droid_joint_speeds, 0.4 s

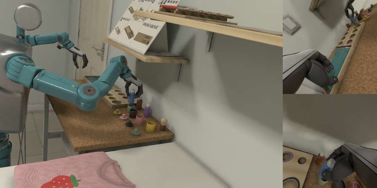R joints 86 38 -52 92 47 -86 64, 675 -220 99, 8 25 -97, 95 -33 0, 25, tips 15 26 124, 21 66 125, 4 65 125. L joints 87 78 -57 122 84 -59 15, 527 288 122, 15 -9 -98, -85 49 -17, 23, tips 15 -28 124, 21 -65 125, 4 -66 125. Torso joints 169. Base. Camera 13 -1403 563, 49 81 -32, 87 -47 15

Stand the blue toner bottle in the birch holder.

[0.10, -0.51, -0.17, -0.13, -0.37, -0.32, 0.56, 0.90, 0.000, 0.000, 0.000, 0.000, 0.000, 0.000, 0.000, 0.000, 0.000, 0.00, 0.00, 0.00, 0.00, 0.00, 0.00, 0.00, 0.76, 0.000, 0.000, 0.000, 0.000, 0.000, 0.000, 0.000, 0.000, 0.000, 0.001, 0.000, 0.000, 0.000]
